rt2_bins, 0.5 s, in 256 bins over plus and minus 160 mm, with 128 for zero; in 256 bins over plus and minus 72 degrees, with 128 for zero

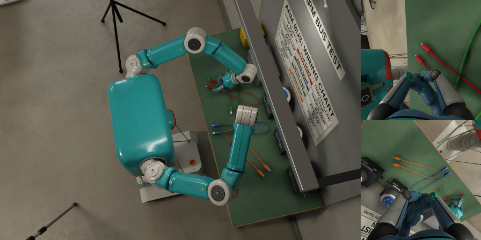R 438 -202 279, 0 0 -100, 0 100 0, 21, tips 0 7 111, -17 0 76, 0 41 123, 12 0 97. L 420 156 52, -62 27 -74, 67 67 -32, 21, tips 0 -7 111, -17 0 77, 0 -41 123, 12 0 97. Base. Camera 258 -585 1577, -4 37 -93, 97 -21 -12

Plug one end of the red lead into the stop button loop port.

0 128 128 128 128 128 128 242 128 128 128 128 128 128 128 128 128 128 128 128 115 150 109 126 124 139 242 128 128 127 128 128 128 128 128 128 128 128 128 128 128 128
